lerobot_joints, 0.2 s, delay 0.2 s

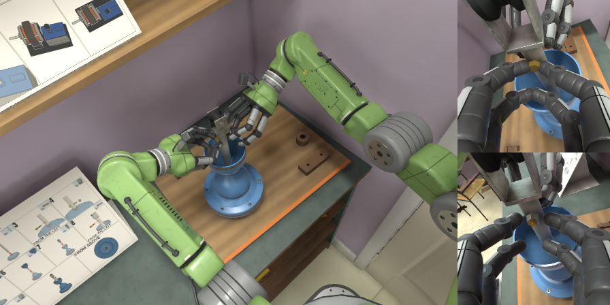R joints 6 -1 84 21 109 -129 73, 550 -25 1157, -2 88 -48, 96 -13 -27, 22, tips 18 -19 146, 18 19 146, -18 18 146, -18 -18 146. L joints 6 4 59 55 110 -131 47, 565 32 1157, 9 -85 -52, -92 13 -36, 6, tips 18 11 146, 18 -11 146, -18 -6 145, -18 3 145. Torso joints 805. Base. Camera 130 231 1786, 50 -28 -82, -63 -77 -12
{"right_j1.pos": 5.7, "right_j2.pos": -0.8, "right_j3.pos": 84.0, "right_j4.pos": 21.1, "right_j5.pos": 109.3, "right_j6.pos": -128.8, "right_j7.pos": 73.3, "right_grip.pos": 17, "right_thumb_x.pos": 18.5, "right_thumb_y.pos": -19.0, "right_thumb_z.pos": 146.5, "right_index_x.pos": 18.4, "right_index_y.pos": 18.7, "right_index_z.pos": 146.1, "right_middle_x.pos": -18.4, "right_middle_y.pos": 18.0, "right_middle_z.pos": 146.3, "right_ring_x.pos": -18.4, "right_ring_y.pos": -17.8, "right_ring_z.pos": 146.3, "left_j1.pos": 6.0, "left_j2.pos": 3.6, "left_j3.pos": 59.3, "left_j4.pos": 54.8, "left_j5.pos": 109.5, "left_j6.pos": -131.2, "left_j7.pos": 46.8, "left_grip.pos": 5, "left_thumb_x.pos": 18.2, "left_thumb_y.pos": 11.1, "left_thumb_z.pos": 146.1, "left_index_x.pos": 18.4, "left_index_y.pos": -11.0, "left_index_z.pos": 145.9, "left_middle_x.pos": -18.4, "left_middle_y.pos": -5.9, "left_middle_z.pos": 144.5, "left_ring_x.pos": -18.4, "left_ring_y.pos": 3.2, "left_ring_z.pos": 144.9, "t1.pos": 805.5, "forward.pos": 0.0, "left.pos": 0.0, "turn_left.pos": 0.0}

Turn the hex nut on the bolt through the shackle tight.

{"right_j1.pos": 5.3, "right_j2.pos": -23.0, "right_j3.pos": 85.1, "right_j4.pos": 50.6, "right_j5.pos": 92.4, "right_j6.pos": -105.3, "right_j7.pos": 33.2, "right_grip.pos": 18, "right_thumb_x.pos": 18.6, "right_thumb_y.pos": -19.2, "right_thumb_z.pos": 146.5, "right_index_x.pos": 18.4, "right_index_y.pos": 18.9, "right_index_z.pos": 146.1, "right_middle_x.pos": -18.4, "right_middle_y.pos": 18.6, "right_middle_z.pos": 146.5, "right_ring_x.pos": -18.4, "right_ring_y.pos": -18.3, "right_ring_z.pos": 146.5, "left_j1.pos": 4.1, "left_j2.pos": 21.3, "left_j3.pos": 62.9, "left_j4.pos": 21.0, "left_j5.pos": 125.0, "left_j6.pos": -153.8, "left_j7.pos": 81.9, "left_grip.pos": 0, "left_thumb_x.pos": 18.3, "left_thumb_y.pos": -17.8, "left_thumb_z.pos": 128.2, "left_index_x.pos": 20.4, "left_index_y.pos": 29.5, "left_index_z.pos": 117.2, "left_middle_x.pos": -18.4, "left_middle_y.pos": 30.2, "left_middle_z.pos": 117.7, "left_ring_x.pos": -18.4, "left_ring_y.pos": -33.8, "left_ring_z.pos": 115.9, "t1.pos": 802.8, "forward.pos": 0.0, "left.pos": 0.0, "turn_left.pos": 0.0}
